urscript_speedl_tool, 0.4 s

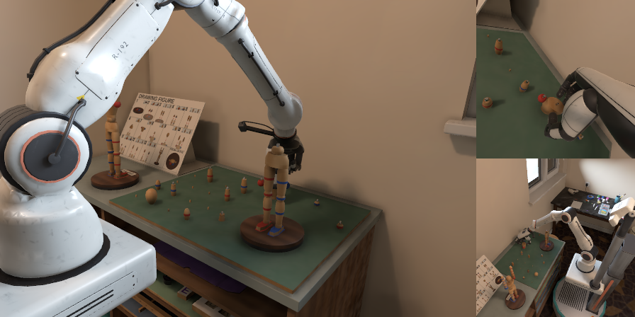R 130 381 997, 0 100 0, 19 0 98, 28, tips 23 33 155, 23 101 156, 9 62 106, -14 57 94, -30 55 84. Base. Camera 435, 1 29 96, 100 -4 0

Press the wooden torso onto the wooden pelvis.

speedl(in_tool([0.002, -0.001, 0.008, 0.00, 0.00, 0.00]), a=5)
rq_move(207)
set_thumb([0.002, 0.011, -0.002])
set_index([0.002, -0.006, 0.000])
set_middle([0.000, 0.000, 0.000])
set_ring([0.000, 0.000, 0.000])
set_little([0.000, 0.000, 0.000])
set_base([0.000, 0.000, 0.000])
